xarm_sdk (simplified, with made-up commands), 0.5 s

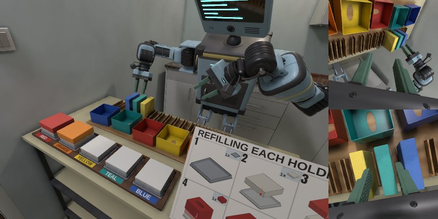R 349 -438 969, 35 0 -94, 0 -100 0, 43. L 529 -29 1125, -22 -70 -68, 0 -70 72, 38. Base. Camera 1068 85 1339, -79 -38 -49, -46 88 5
right.set_servo_cartesian([349.0, -438.1, 968.7, -180.0, -20.4, 0.2])
right.set_gripper_position(333)
left.set_servo_cartesian([528.6, -29.5, 1125.5, 133.5, 8.8, -9.0])
left.set_gripper_position(292)
base.move(0.0, 0.0, 0.0)

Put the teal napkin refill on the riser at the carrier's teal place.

right.set_servo_cartesian([347.2, -439.8, 934.6, -180.0, -20.4, 0.6])
left.set_servo_cartesian([528.4, -29.4, 1125.9, 133.5, 8.8, -9.0])
base.move(0.0, -0.1, 0.0)
